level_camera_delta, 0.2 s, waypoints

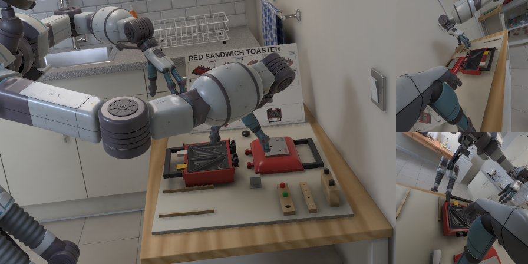R 50 627 1519, 0 100 6, -84 -3 54, 119, tips 22 -27 144, 30 143 146, 6 143 147. L -184 575 1936, 0 100 0, -73 0 68, 115, tips 22 10 153, 30 -125 155, 6 -126 155. Base. Camera 754, -4 35 93, 99 11 0

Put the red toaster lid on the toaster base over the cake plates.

R522507519499482499500t500500500i500500500m500500500 L500500500500500500500t500500500i500500500m500500500 B500500500
